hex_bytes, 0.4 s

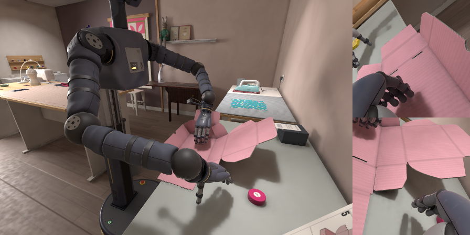R 109 421 412, 11 99 10, 74 -14 65, 96, tips 15 -12 123, 21 106 124, 4 106 125, -13 107 121, -28 104 102. L 118 418 753, 0 100 1, 38 -1 93, 70, tips 15 -4 124, 21 -89 125, 4 -89 125, -13 -90 121, -28 -91 108. Base. Camera 1316, 0 37 93, 100 1 0

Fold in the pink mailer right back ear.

80080080080080080000080080080080080080080080080080080080080080080080080080080080080044A800800800800800800800800800800800800800800800800800800
